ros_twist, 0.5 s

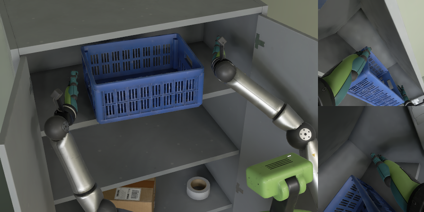R 677 138 504, 75 63 -21, 63 -77 -8, 30, tips 57 104 74, 27 143 97, 4 153 102, -18 145 97, -40 123 85. L 442 540 529, 50 -87 2, -87 -50 -1, 28, tips 56 -104 75, 26 -140 101, 5 -153 102, -18 -145 97, -40 -123 85. Camera -862 481 1357, 81 -10 -58, -12 -99 0

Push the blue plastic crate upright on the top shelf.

right_twist: {linear: {x: -0.098, y: -0.048, z: 0.059}, angular: {x: -0.08, y: 0.01, z: -0.33}}
right_gripper: {position: 0.029}
right_thumb: {thumb_x: -0.006, thumb_y: 0.001, thumb_z: 0.000}
right_index: {index_x: 0.000, index_y: 0.000, index_z: 0.000}
right_middle: {middle_x: 0.000, middle_y: 0.000, middle_z: 0.000}
right_ring: {ring_x: 0.000, ring_y: 0.000, ring_z: 0.000}
right_little: {little_x: 0.000, little_y: 0.000, little_z: 0.000}
left_twist: {linear: {x: -0.170, y: -0.109, z: 0.057}, angular: {x: -0.02, y: 0.02, z: -0.58}}
left_gripper: {position: 0.028}
left_thumb: {thumb_x: 0.000, thumb_y: 0.000, thumb_z: 0.000}
left_index: {index_x: 0.000, index_y: 0.000, index_z: 0.000}
left_middle: {middle_x: 0.000, middle_y: 0.000, middle_z: 0.000}
left_ring: {ring_x: 0.000, ring_y: 0.000, ring_z: 0.000}
left_little: {little_x: 0.000, little_y: 0.000, little_z: 0.000}
